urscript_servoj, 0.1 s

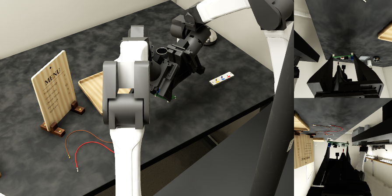R joints 6 21 104 61 23 -90, 372 -125 135, -15 91 -39, -99 -11 11, 0. L joints 43 37 74 42 62 -31, 382 -86 112, -4 -62 -79, 98 11 -14, 59. Camera -258 489 903, 57 -46 -68, -66 -75 -4
servoj([0.1090, 0.3693, 1.8154, 1.0733, 0.3985, -1.5722]) # right
rq_move(254) # right
servoj([0.7534, 0.6439, 1.2948, 0.7404, 1.0748, -0.5368]) # left
rq_move(55) # left

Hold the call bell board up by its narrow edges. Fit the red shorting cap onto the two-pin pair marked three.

servoj([0.1091, 0.3816, 1.8157, 1.0721, 0.3980, -1.5720]) # right
rq_move(255) # right
rq_move(89) # left
